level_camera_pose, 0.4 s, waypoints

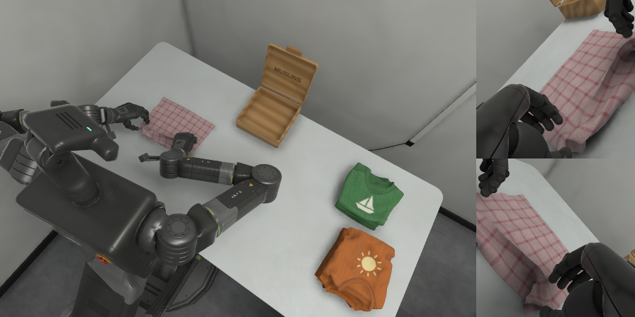R -222 1030 503, 2 98 20, 11 -20 97, 31, tips 15 24 124, 21 70 125, 4 70 125, -13 71 121, -27 72 109. L -403 1028 609, 13 99 10, -79 16 -59, 31, tips 15 -24 124, 21 -70 125, 4 -70 125, -12 -70 121, -27 -72 109. Base. Camera 1072, -1 91 41, 100 1 0
R445757376502598520511480597031t500500500i500500500m500500500r500500500l500500500 L399757402513599510421516441031t500500500i500500500m500500500r500500500l500500500 B500500500

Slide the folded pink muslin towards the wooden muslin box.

R446752375502599514514485598036t500498500i500502500m500502500r500502500l500502500 L397752403507600505422509438035t500502500i500498500m500498500r500498500l500498500
